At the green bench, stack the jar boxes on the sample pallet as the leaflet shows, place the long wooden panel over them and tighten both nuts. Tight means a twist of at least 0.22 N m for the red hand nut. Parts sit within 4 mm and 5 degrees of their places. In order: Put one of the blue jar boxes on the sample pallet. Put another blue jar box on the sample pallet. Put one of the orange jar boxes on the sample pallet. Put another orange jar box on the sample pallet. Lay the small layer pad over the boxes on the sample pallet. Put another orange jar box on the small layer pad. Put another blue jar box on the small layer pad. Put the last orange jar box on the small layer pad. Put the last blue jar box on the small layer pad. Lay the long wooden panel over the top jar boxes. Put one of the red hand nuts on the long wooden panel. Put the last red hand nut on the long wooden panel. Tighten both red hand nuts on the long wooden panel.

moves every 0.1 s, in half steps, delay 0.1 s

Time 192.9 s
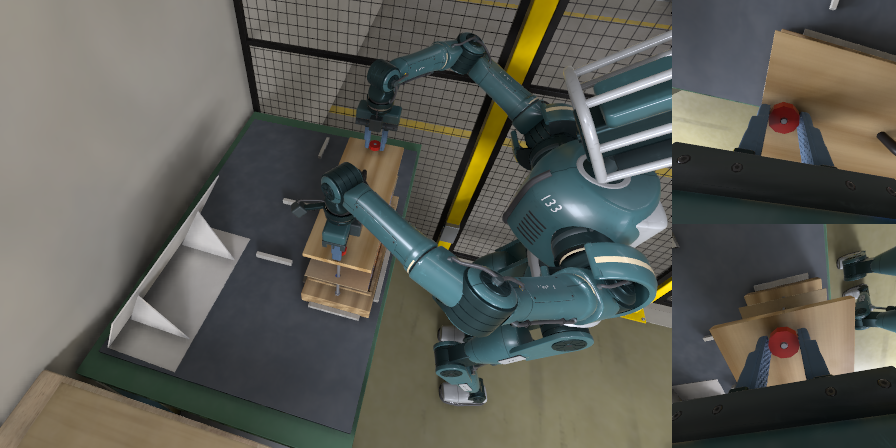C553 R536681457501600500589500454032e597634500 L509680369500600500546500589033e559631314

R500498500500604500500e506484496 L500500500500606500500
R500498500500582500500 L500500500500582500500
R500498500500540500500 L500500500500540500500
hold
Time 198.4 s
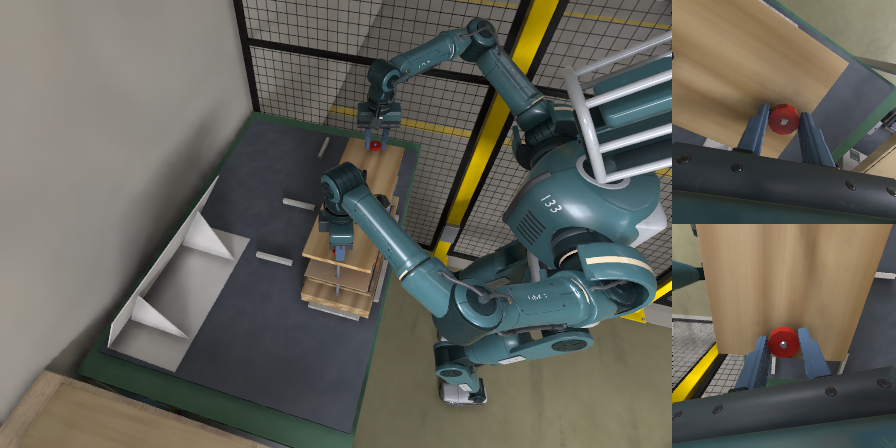C553 R536681457500600500400500500038e600624497 L509680369500600499500499400039e557639314

hold
R500500500500502500540 L500498500500500500540
R500488500500500500540 L500488500500500500540
R502474500500500500540 L502474500500500500540e504480504
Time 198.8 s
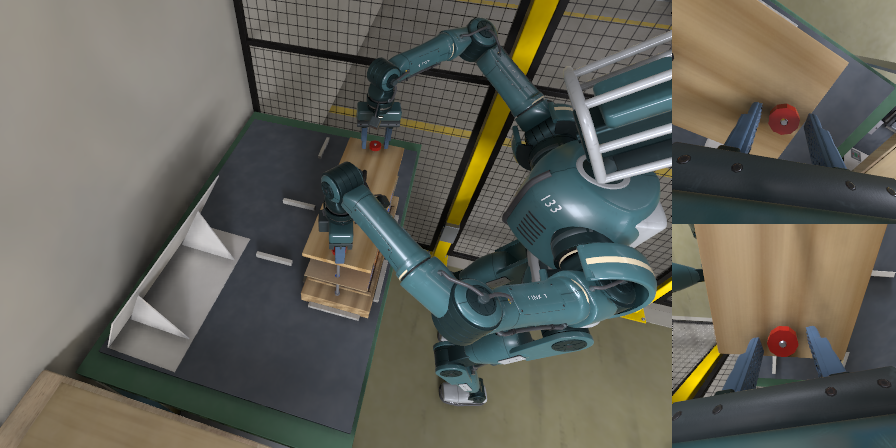C553 R536681457501600500400501501055e600624497 L509680369500600499499499400054e557639314

R506456496500500500540 L506456500500500500540
R513442491500500500537 L516440501500500500537
R532432480 L538432505
R549430470 L556430506e523456488
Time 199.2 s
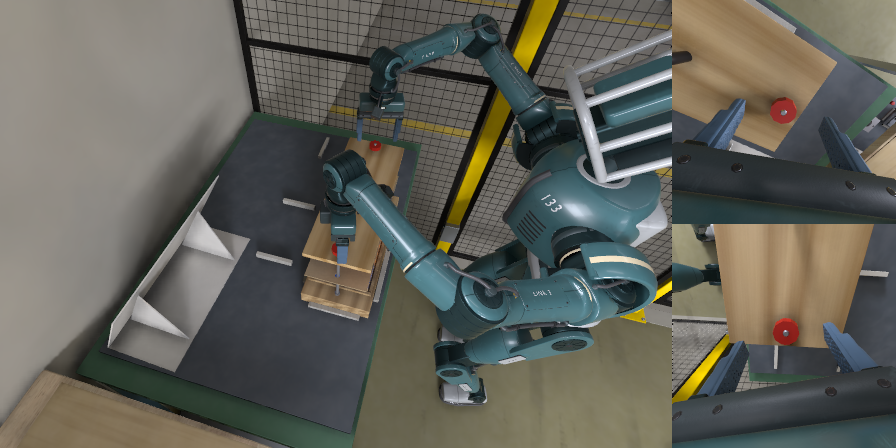C553 R537672456500600500400500501091e601620496 L511671370500600500499500400090e558634315

R555432468 L562430507e529446488
R551438470 L558436507500500500500e533442491
R536454477 L542456503e527456492
R523472486 L526472502
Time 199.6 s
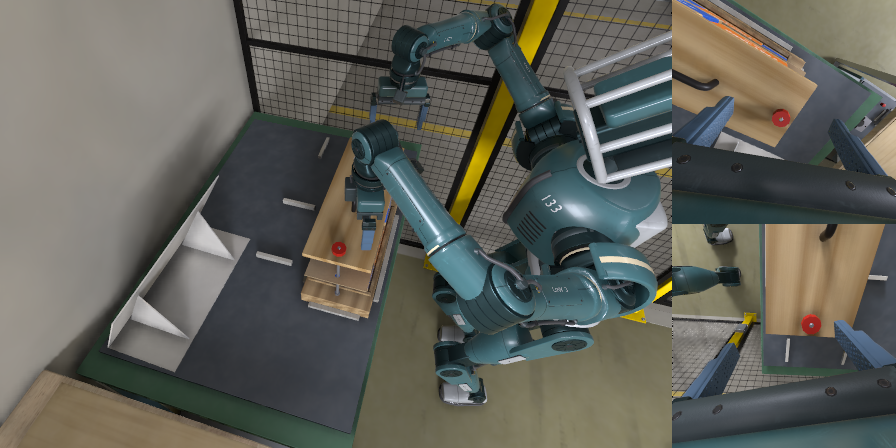C553 R547657450500600500400500501110e607614495 L523656371500600500499500400109e564623312

R509488493 L512488501
hold
R500500500
hold
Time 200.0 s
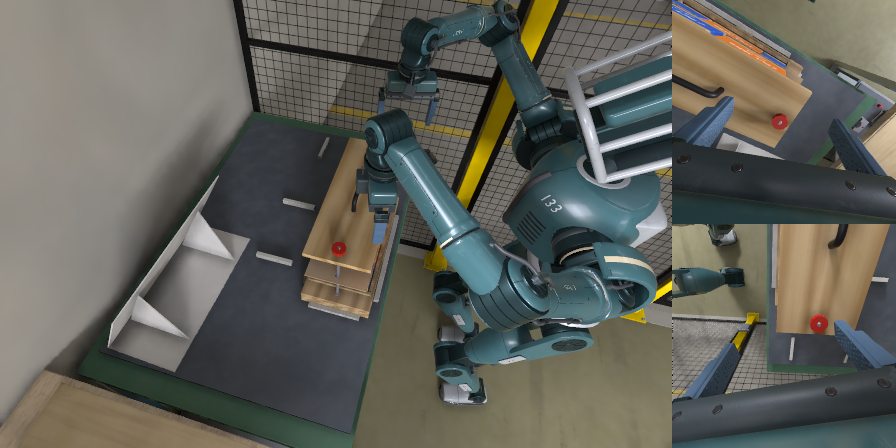C553 R550653448501600500400501501110e608612494 L527653371500600500499500400109e566620312

hold
hold
R500502500 L498500502
R498504500
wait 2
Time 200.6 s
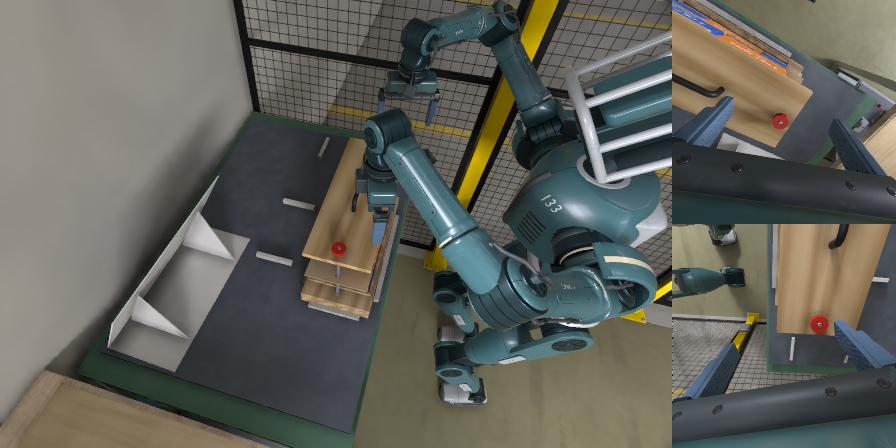C553 R550654448501600500400501501110e608612494 L527653372500600500499500400109e566620312

hold
hold
hold
hold
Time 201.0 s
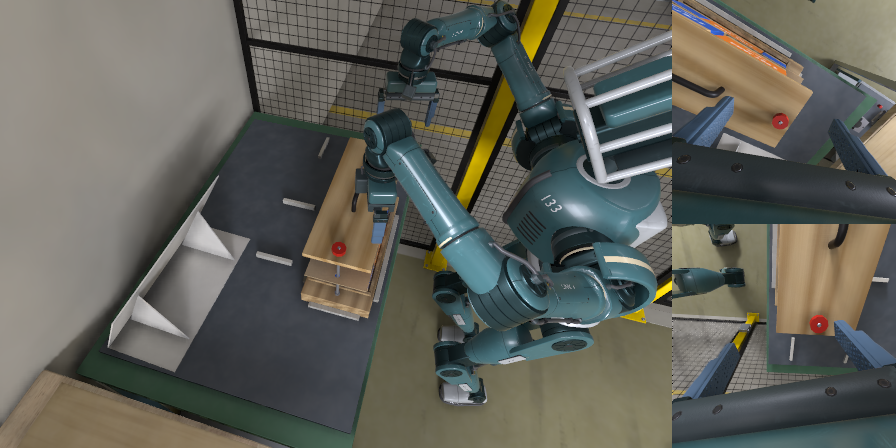C553 R550654448501600500400501501110e608612494 L527653372500600500499500400109e566620312

hold
hold
hold
hold
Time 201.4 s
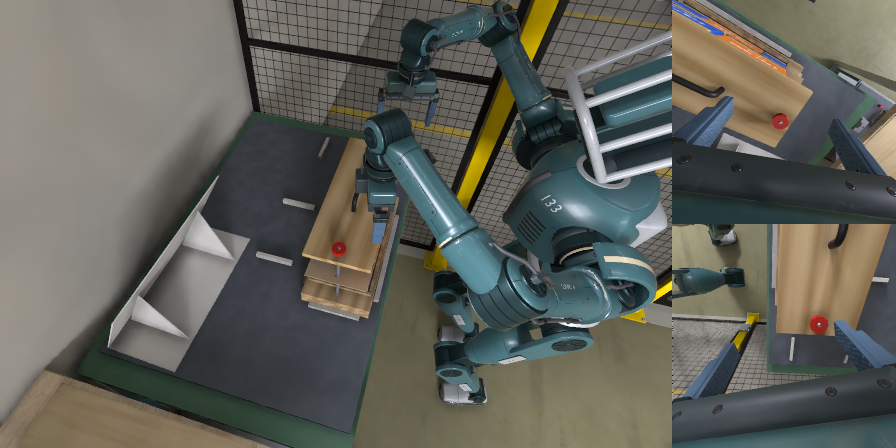C553 R550654448501600500400501501110e608612494 L527653372500600500499500400109e566620312

done
